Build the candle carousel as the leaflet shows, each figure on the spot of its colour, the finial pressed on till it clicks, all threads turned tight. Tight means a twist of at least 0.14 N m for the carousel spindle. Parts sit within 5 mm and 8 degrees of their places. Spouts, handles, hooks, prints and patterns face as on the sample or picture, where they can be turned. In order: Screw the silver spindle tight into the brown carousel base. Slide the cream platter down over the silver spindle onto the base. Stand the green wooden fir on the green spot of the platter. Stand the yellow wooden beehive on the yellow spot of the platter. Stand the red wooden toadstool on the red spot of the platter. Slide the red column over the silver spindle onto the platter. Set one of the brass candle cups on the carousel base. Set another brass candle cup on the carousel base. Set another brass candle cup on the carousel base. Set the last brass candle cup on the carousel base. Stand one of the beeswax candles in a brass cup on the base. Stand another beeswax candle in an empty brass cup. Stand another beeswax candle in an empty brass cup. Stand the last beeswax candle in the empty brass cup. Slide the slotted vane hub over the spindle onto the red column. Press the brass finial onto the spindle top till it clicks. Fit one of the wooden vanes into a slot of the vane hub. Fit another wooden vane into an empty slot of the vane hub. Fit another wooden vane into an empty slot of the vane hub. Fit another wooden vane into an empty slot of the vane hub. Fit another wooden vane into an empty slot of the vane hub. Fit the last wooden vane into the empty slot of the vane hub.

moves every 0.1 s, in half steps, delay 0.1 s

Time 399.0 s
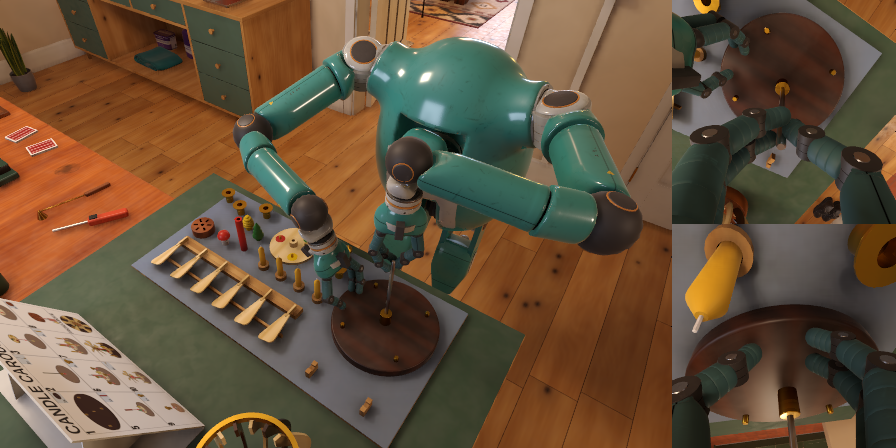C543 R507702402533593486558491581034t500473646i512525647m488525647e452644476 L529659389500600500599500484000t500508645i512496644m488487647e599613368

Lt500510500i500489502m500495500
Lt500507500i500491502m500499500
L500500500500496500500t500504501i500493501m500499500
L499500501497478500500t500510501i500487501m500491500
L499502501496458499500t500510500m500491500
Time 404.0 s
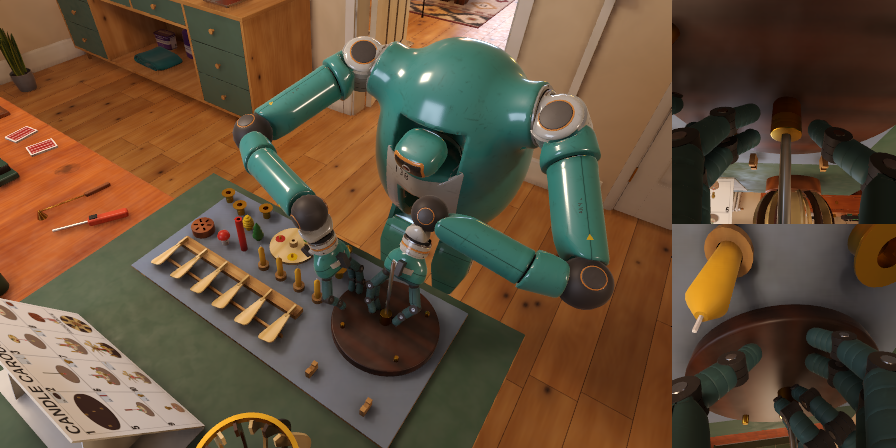C543 R507702402533593486558491581035t500473645i512526647m488525647e452644476 L529698388468587461577500436038t500528645i512473647m488473647e612657376

L504508496499500499500i500506500
Lt500495500i500506500m500506500
Lt500494500i500506500m500506500
Lt500494500i500506500m500506500
Lt500494500i500506500m500506500
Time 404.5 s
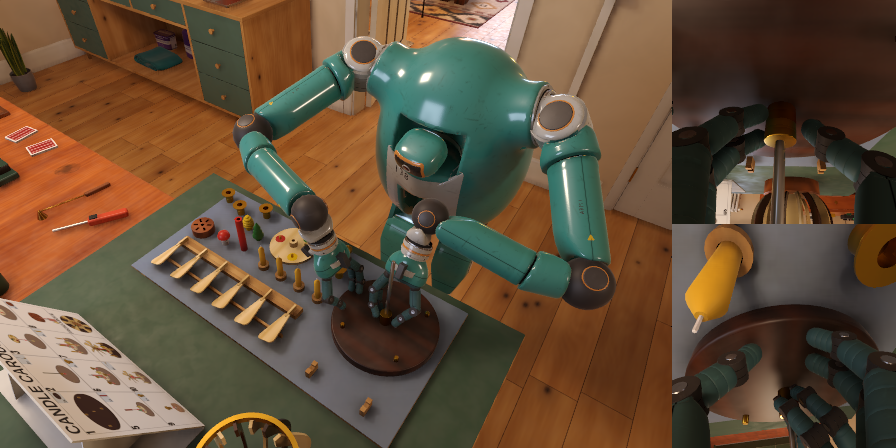C543 R507702402533593486558491581035t500473645i512526647m488525647e452644476 L530700388469586461577499436023t500521646i512481647m488481647e613657376

Rt500499501 Lt500494500i500501500m500506500
Lt500497499i500500499m500501499
Lt500490496i500510497m500508497
Lt500481491i500518493m500515493
Lm500516494
Lt500482492
Rt500498501
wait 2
Rt500498500 L500498500500510500500
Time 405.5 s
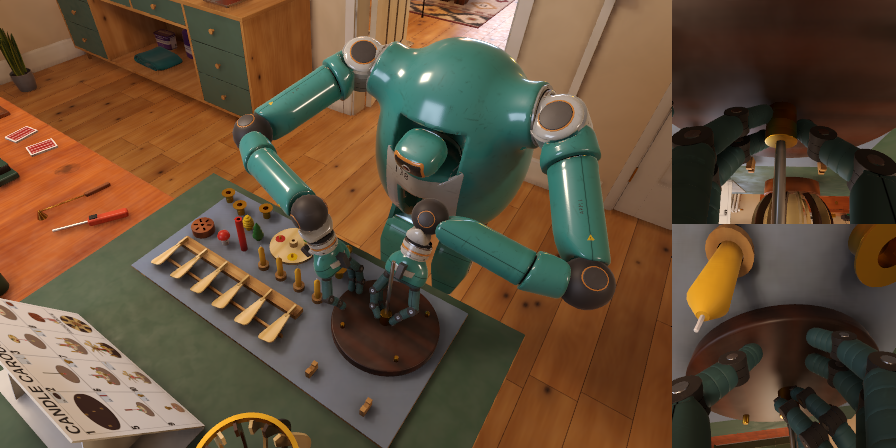C543 R506702402533593486558492581034t500474646i512526647m488525647e452644476 L529700388469587461577499436016t500516645i512483647m488484646e613657376

L501500499500522500500
L501500499500536500500
L503500497500546500500
Rt500498501 L501500496500550500500e547462487
L501500496500550500500t500481491i500517494m500516494
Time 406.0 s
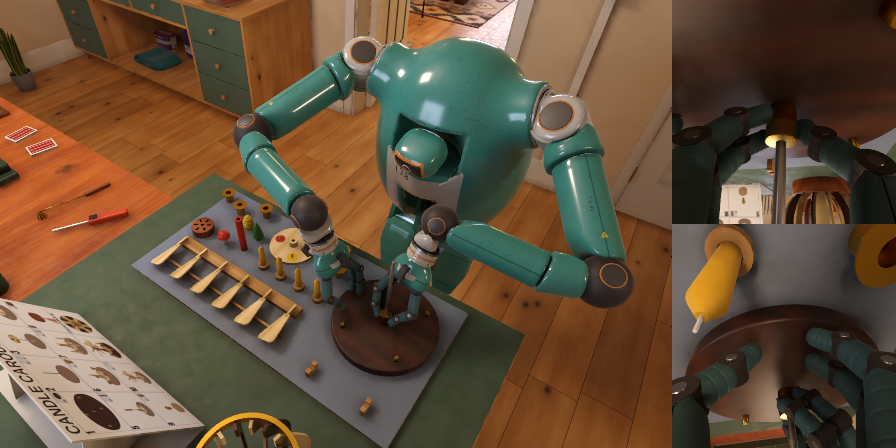C543 R507702402533593486558491581035t500474645i512526647m488525647e452644476 L530700387459587472555499416016t500516645i512484647m488484647e622651373

L501500496500552500500t500482492i500516494m500515494
L501500496500552500500t500480490i500517493m500517493
L501500496500552500500t500481491i500516494m500516494
L501500496500552500500t500478490i500518493m500518493e517464491
L500500497500552500500t500476488i500520491m500520491
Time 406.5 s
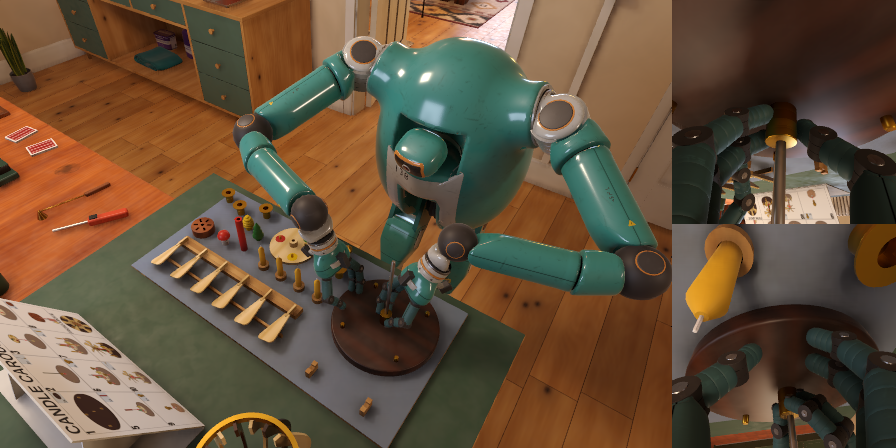C543 R507702402533593486558491581035t500474645i512526647m488525647e452644476 L529700387451587495509499400015t500516645i512484647m488484647e630642371

L500500497500550500500t500475487i500521491m500521491
L499500496500550500500t500477489i500519492m500519492
L499500496500550500500t500481491i500516494m500516493
L500498497499542501500t500483492i500515495m500515494
L499498499499530501500t500481491i500516494m500516493
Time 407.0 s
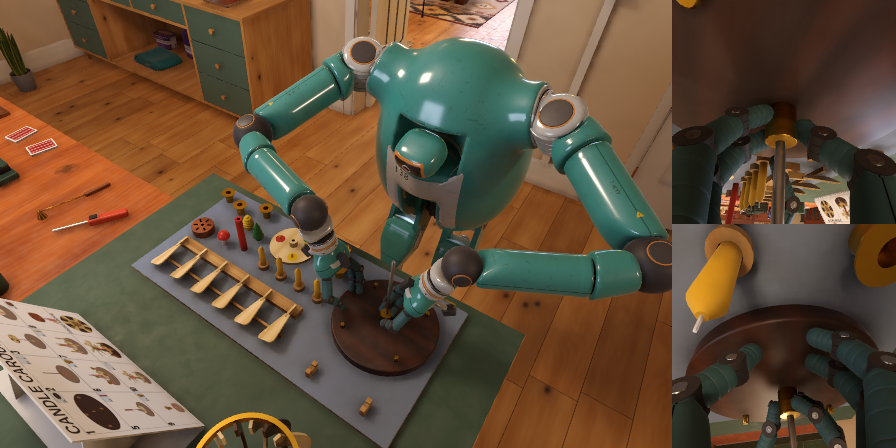C543 R507702402533593486558492581035t500474645i512526647m488525647e452644476 L529700387454587518463500407015t500516645i512484646m488484647e629638370

L500500500500516500500t500479490i500518493m500518493
Lt500480491m500517493
Lt500479490m500518493
Lt500476488i500520492m500520491
L500498500500502500500t500475487i500521491
L500500500500510500500
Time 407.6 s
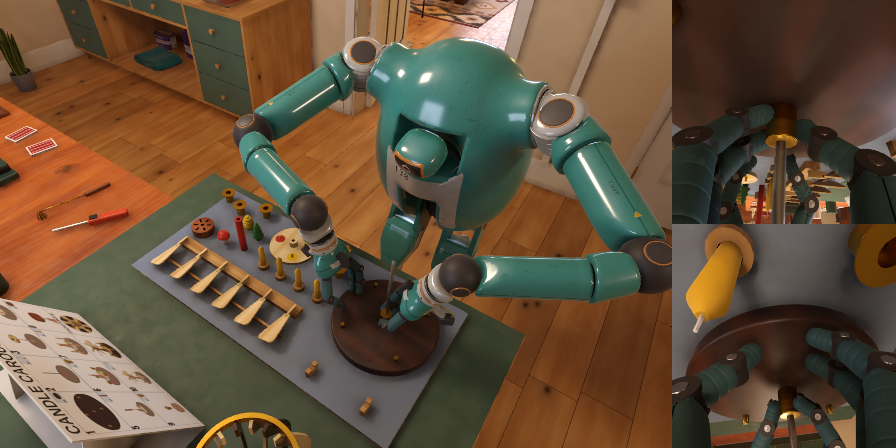C543 R506702402533593486558491581035t500474645i512526647m488525647e452644476 L529700387455587522454499411015t500516645i512484647m488484647e628638370

Rt500497501 L499500499500520500500
L499498499500532500500
L499498499500540500500
L499498499501536501500
L499498499500528503500
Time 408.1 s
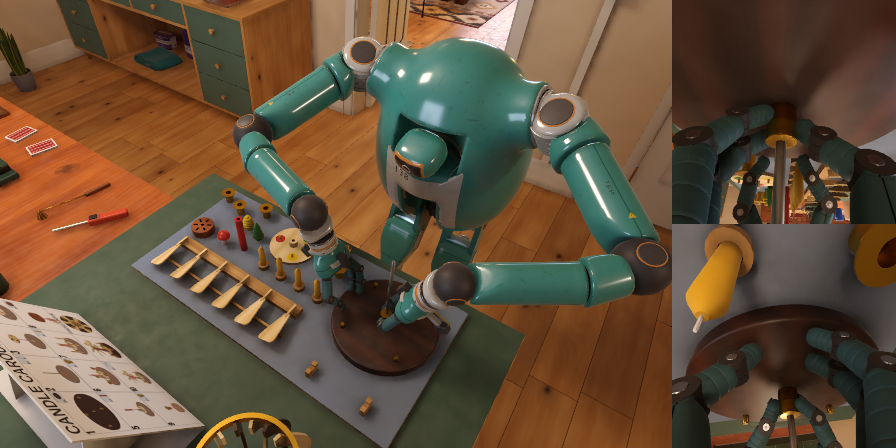C543 R506702402533593486558491581035t500474646i512526647m488525647e452644476 L529700386463587533433500426015t500516645i512484646m488484647e623639369

L500498500499516501500
Rt500497500
hold
hold
L500498500500510500500
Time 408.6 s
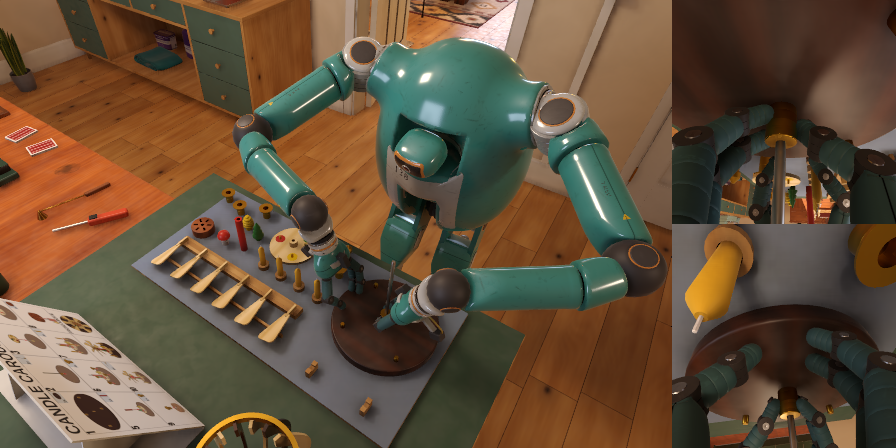C543 R507702402533593486558491581035t500473645i512526647m488525647e452644476 L529700386466587536427499432015t500516645i512484647m488484647e622639369

L500498500500522500500
L499498499500534500500
Rt500498501 L499498499501542501500
Ri500499500 L499498499501538501500
L500498500499528501500t500476488m500521490
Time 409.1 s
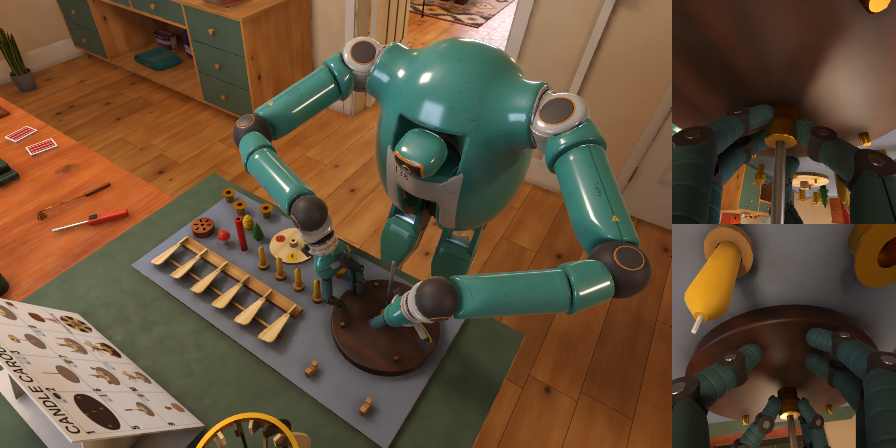C543 R507702402533593486558491581035t500473645i512526647m488525647e452644476 L528700386477586545411500455015t500516645i512484647m488485647e614640369

L501498499499516501500
hold
Rt500498502
hold
Ri500501500 L501500499500502500500
L501500499500508500500
L501498499500516500500
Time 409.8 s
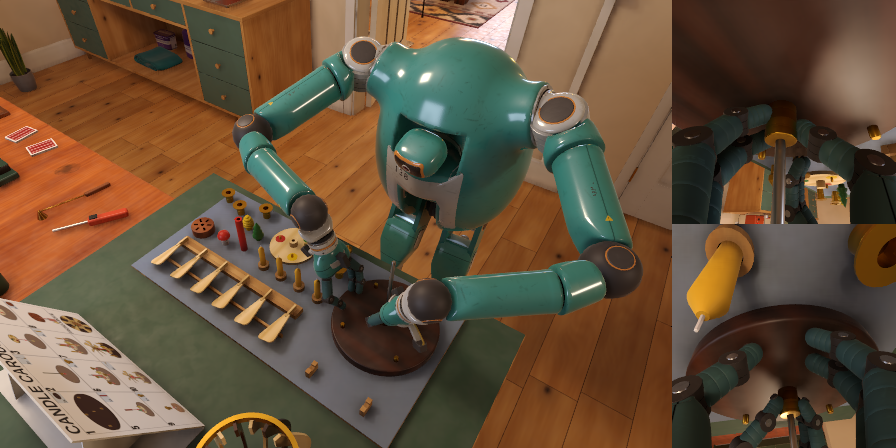C543 R506702402533593486558492581034t500474646i512525647m488525647e452644476 L528700387480587546408499462014t500516645i512483647m488485647e612640369

Rt500497500 L500498497500526500500
L500500497500532500500
L500498497500528500500
L501498496500522500500i500524490m500518491
hold
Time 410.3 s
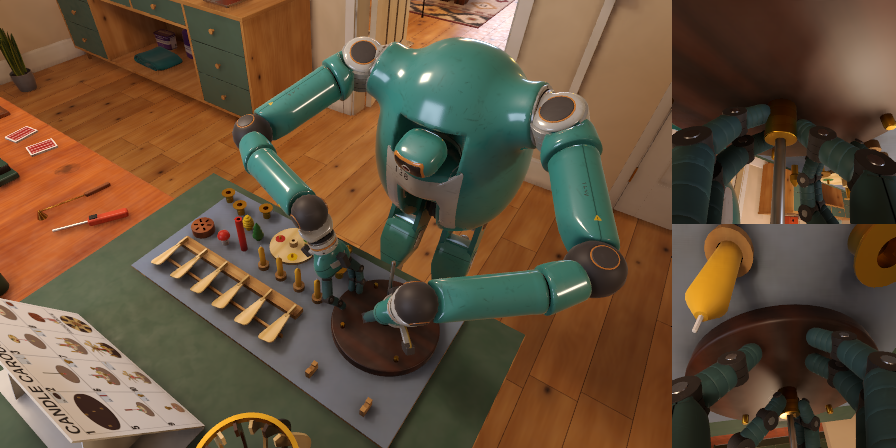C543 R507702402533593486558492581035t500473645i512526647m488525647e452644476 L528700387490587549402499481014t500515644i512482647m488487646e606640370

hold
L503498494500502500500
hold
Lt500482492i500519493m500513494
Lt500494498i500507498m500504498
Lt500501500i500499500m500499500
Lt500502500i500498500m500498500
Lt500503500i500497500m500497500
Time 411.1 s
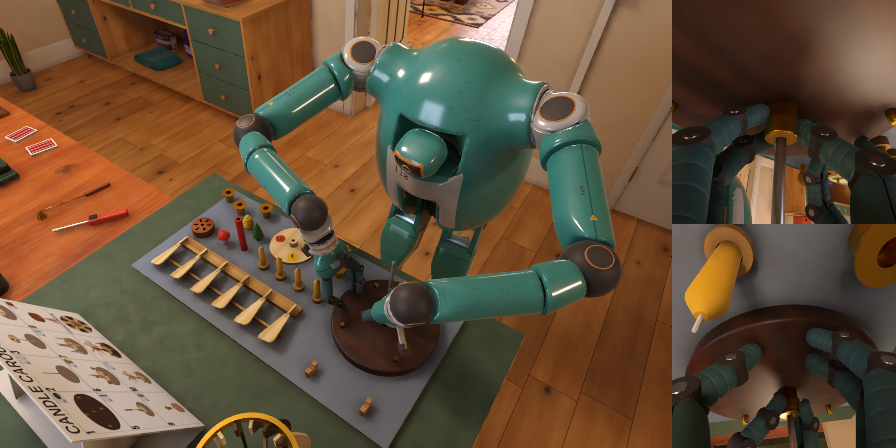C543 R507702402533593486558491581035t500473645i512526647m488525647e452644476 L528700387492587550401499487018t500518645i512480648m488486647e605640370

Lt500503500i500496500m500496500
Rt500498501 Lt500510500i500493499m500487499
Lm500486499
Lt500506500m500492500
hold
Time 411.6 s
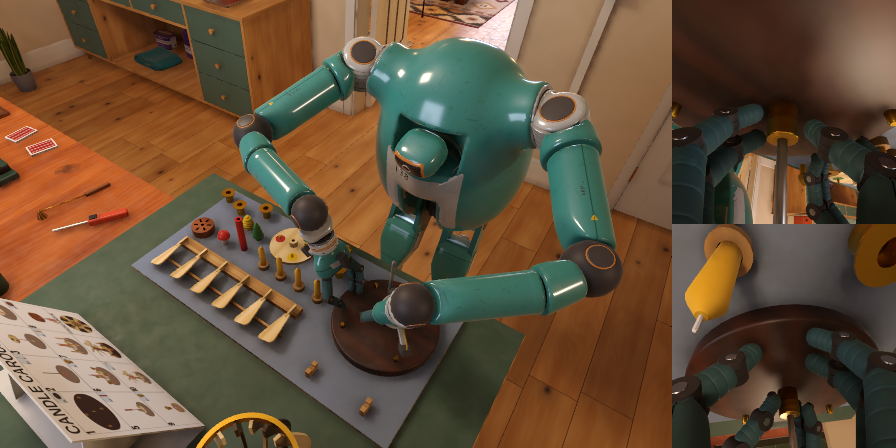C543 R507702402533593486558491581035t500474645i512526647m488525647e452644476 L528700386493587550401499487037t500528645i512474647m488473646e605640370

hold
Lm500501500
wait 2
R500488503 L500480500
R499468504t500500501i500499500m500499500 L500458497
R494450509t500506498i500496499m500496499 L500440492e501462493
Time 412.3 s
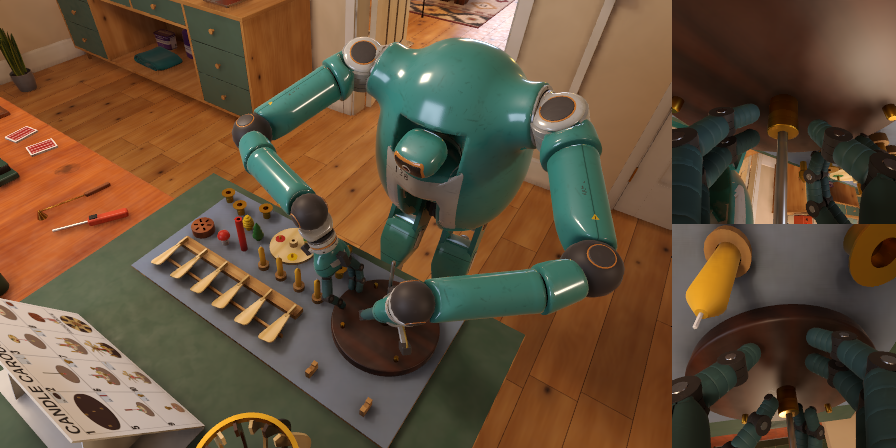C543 R506699403533593487558491581036t500472646i512526647m488525647e451642476 L528695386492587549401499487039t500528645i512473647m488473647e605638369

R486448520501502499500t500511497i500493498m500493498 L503434486
R472444537501504496500t500501499i500499500m500500499 L505428474
R460450556500504494500m500502501 L508426466t500505500i500496500m500496500
R451470567500506494500 L522430471496492496500t500506500i500494500m500494500
R446490573500506494500t500498501 L542442477491480492500i500495500
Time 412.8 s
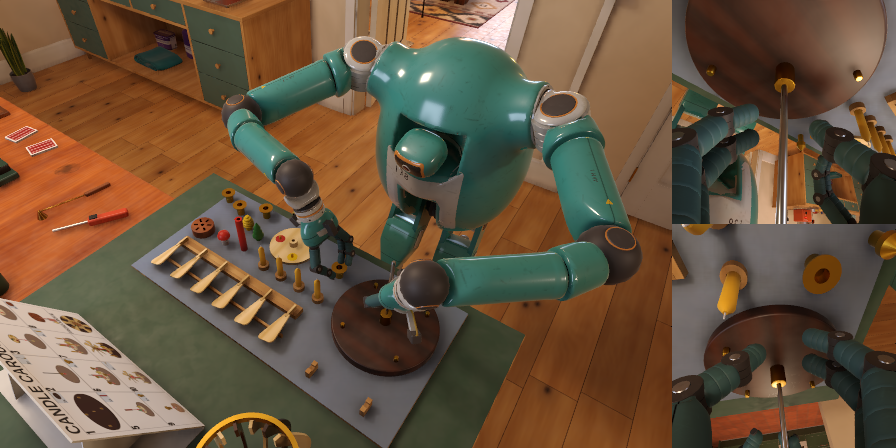C543 R498686415535592485561489578030t500476645i512523646m488523647e443636489 L531676380492587548401500484045t500532645i512470647m488470647e608627367

R444506574500506494500 L562446477487472490500m500497500
R444516577500506494500e477486601 L576448474486466489500
R443520576500508494500 L580450472484464487500
R444520574500508494500 L580450472484464487500
R448520570500506494500 L579450471484464487500
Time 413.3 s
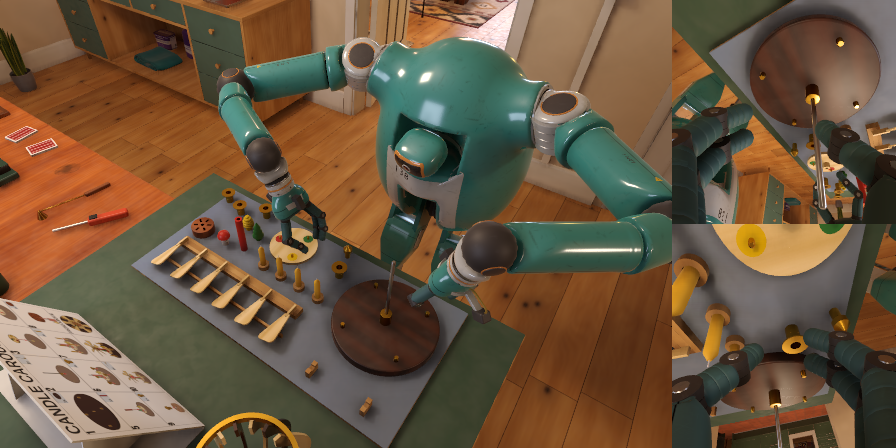C543 R482689436539590482566486574032t500475646i512523646m488524647e438632517 L551661372489594532412505454050t500534645i512467647m488467647e630614368

R453516563499504496500 L579448471484464487500
R464512548500504497500 L579450471483464486500
R475510531 L580450472483464486500
R487506516501502499500 L579450471484464487500
L579450471484464487500
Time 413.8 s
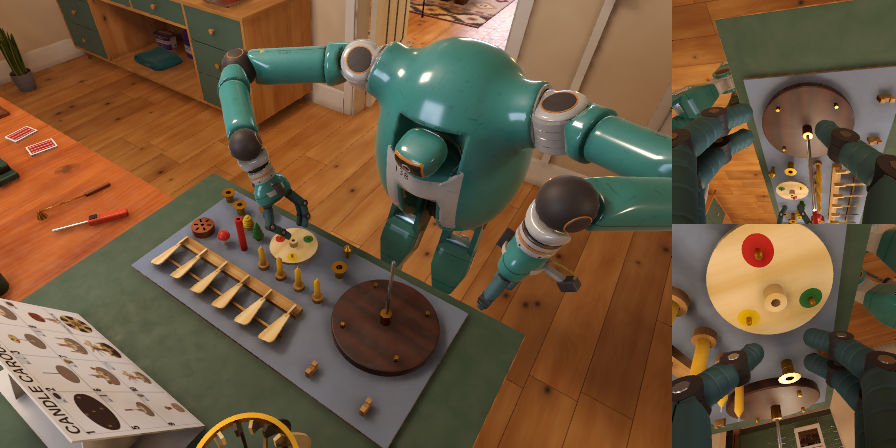C543 R474692447541589480568485572032t500475646i512523646m488524647e438628531 L573647364492599513434504425050t500534645i512467647m488467647e648602376

L575452472486464486500
L568456474487468487500
L551466480489476492500
L535478487491484494500
L517490494
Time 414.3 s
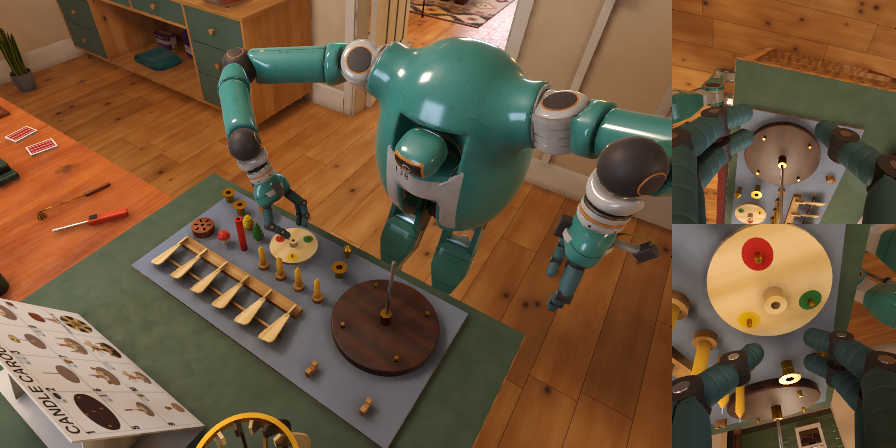C543 R474692447541589480568485572032t500475646i512523646m488524647e438628531 L590637358499600500456500410050t500534645i512467647m488467647e657597383

hold
hold
hold
hold
R496516504
R493534504501500501500
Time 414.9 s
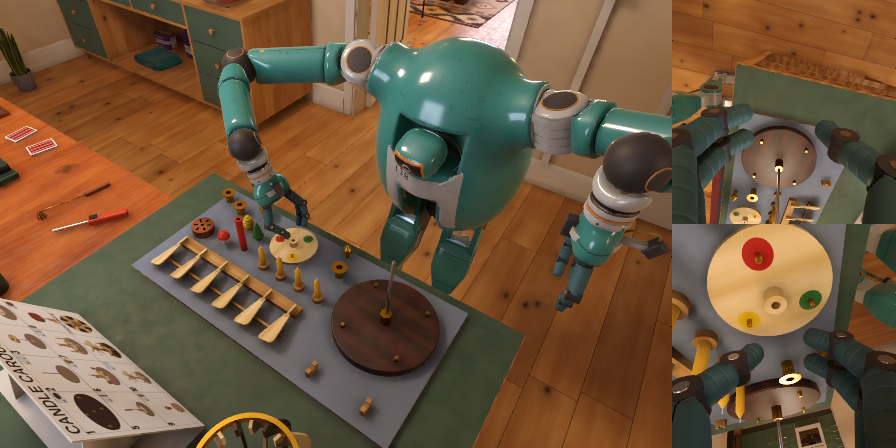C543 R474692447541589480568485572032t500475646i512523646m488524647e438628531 L590636358500600500457500410050t500534645i512467647m488467647e657596383

R494544503
R499546501t500504500i500496500m500495500
R500538500t500505500i500495500m500494500
R499526499t500505500m500494500e500506494
R500514500t500501500i500499500m500498500
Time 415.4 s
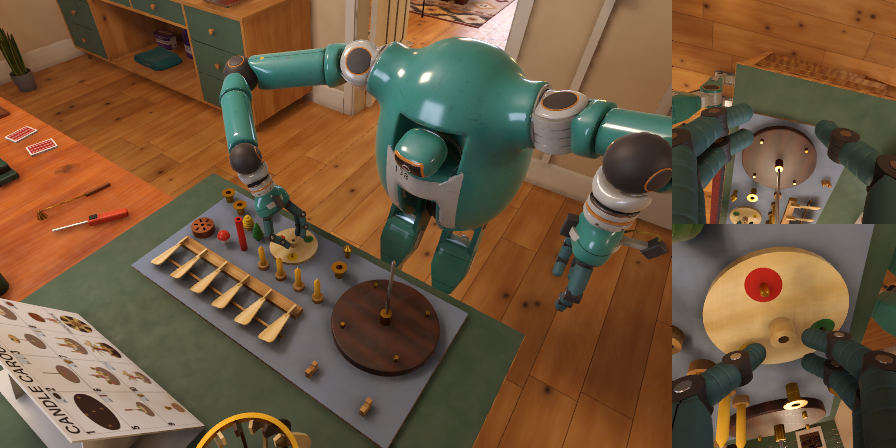C543 R473703448540589481568484572026t500478646i512521647m488521647e439634531 L590636358500600500457500410050t500534645i512467647m488467647e657596383

Rt500505498i500497499m500496498
Rt500508497i500494498m500494497
Rt500503500i500497500m500496500
Rt500497501i500501501
Rm500498501
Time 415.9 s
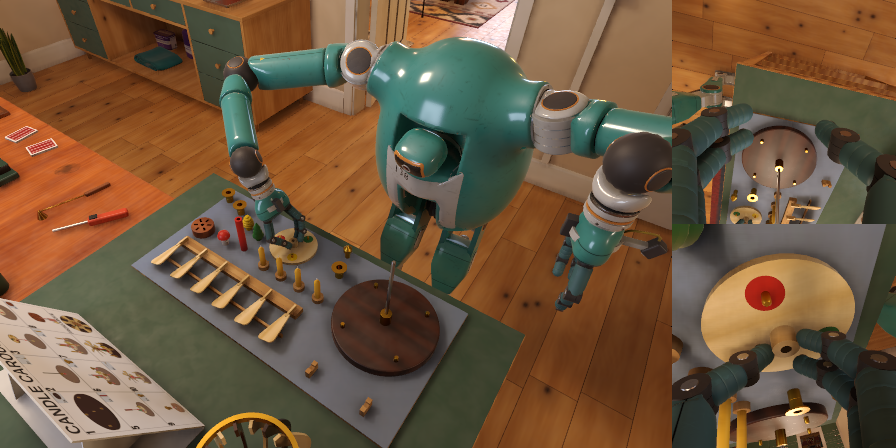C543 R473705448540590481568485572016t500483645i512518646m488514646e439633530 L590636358500600500457500410050t500534645i512467647m488467647e657596383

Ri500501500m500496500
Rm500496500
Rm500496500
Rm500496500
Rm500496500
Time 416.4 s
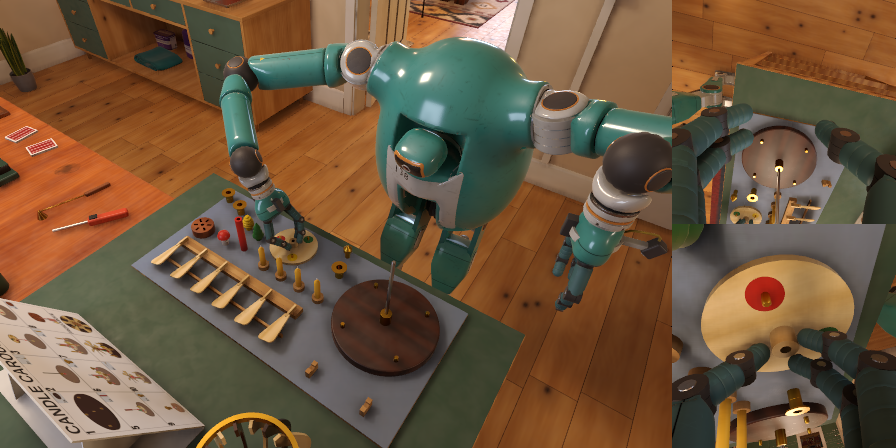C543 R473705448540590481568485572017t500480645i512519647m488509646e439633530 L590636358500600500457500410050t500534645i512467647m488467647e657596383

Rm500496500
Rt500501500i500499500m500499500
Rt500506498i500495498m500497498
Rt500509497i500492498m500495497
Ri500494498
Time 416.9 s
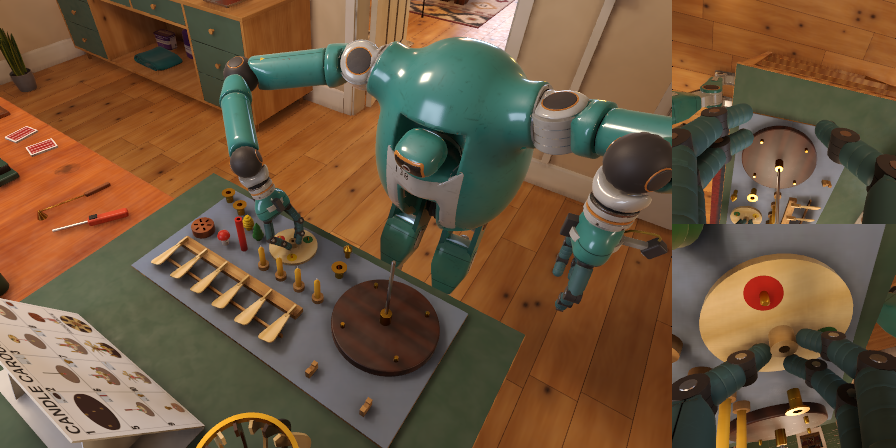C543 R473705448540590481568485572011t500483644i512517646m488505645e439633530 L590636358500600500457500410050t500534645i512467647m488467647e657597383

Rt500503499i500496499m500499500
Rt500504499i500495499
hold
Rt500505498i500494498
Ri500493498m500499500
hold
R500498500
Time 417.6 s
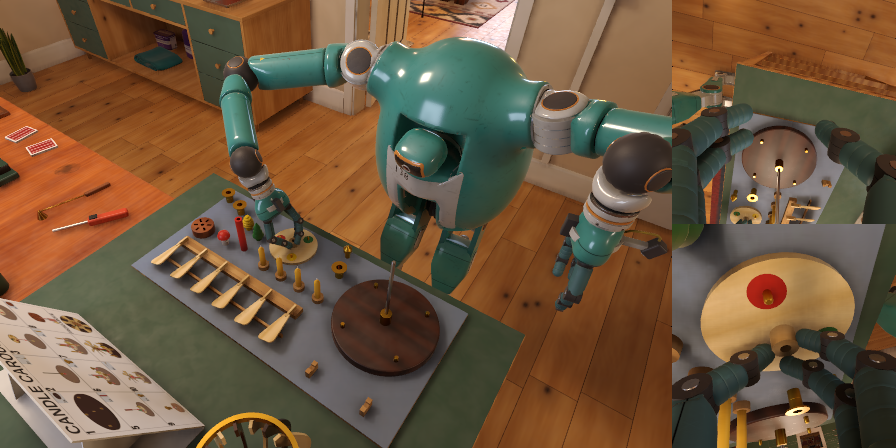C543 R473704448540589481568484572009t500484644i512517646m488503645e439633530 L590636358500600500457500410050t500534645i512467647m488467647e657597383

R500492500m500500501
R501482499
R508464491500508500500
R518446481500518500500
R534436466500530500500t500506498i500492497m500499499
